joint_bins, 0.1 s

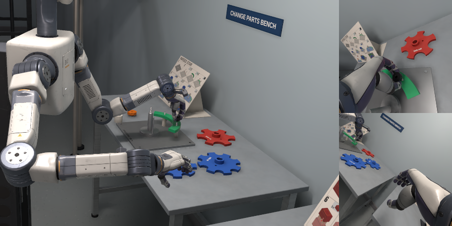R joints 16 60 -15 93 116 -50 -61, 559 -321 213, 31 40 -86, 53 68 50, 56, tips 15 11 125, 21 82 126, 4 82 125, -12 83 122, -27 85 109. L joints 20 13 12 98 -17 -92 38, 555 441 120, 1 0 -100, -54 -84 -1, 23, tips 15 -28 124, 24 -66 126, 6 -66 125, -10 -43 56, -22 -42 51. Torso joints 831. Base. Camera 548 -1542 887, -2 94 -35, 100 5 8

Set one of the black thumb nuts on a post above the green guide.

128 128 128 128 128 128 128 148 128 128 128 128 128 128 128 128 128 128 128 128 128 128 128 127 128 129 128 129 130 129 21 128 128 128 128 128 128 128 128 128 128 128 128 128 128 128 128 128 128 128
